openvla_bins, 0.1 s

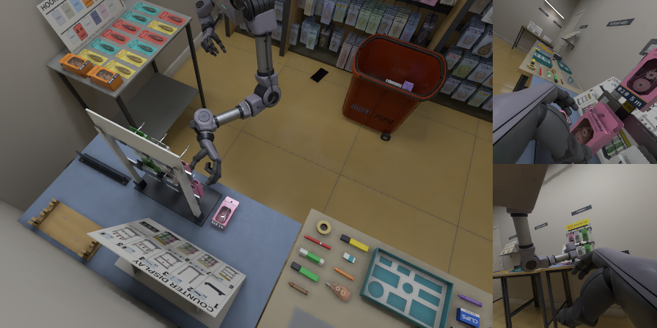R -131 -559 1467, 59 80 9, -45 42 -79, 64, tips 15 7 124, 24 86 125, 5 86 126, -11 40 66, -27 38 60. L -166 45 1056, -47 87 -13, -87 -43 25, 65, tips 15 -7 124, 24 -87 125, 5 -87 126, -11 -40 65, -27 -38 59. Base. Camera 1072, -1 -48 -88

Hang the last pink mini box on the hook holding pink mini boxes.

128 128 128 128 128 128 171 128 128 128 128 128 128 128 128 128 128 128 128 128 128 128 130 126 130 130 135 129 176 128 128 128 128 128 128 128 128 128 128 128 128 128 129 128 128 128 128
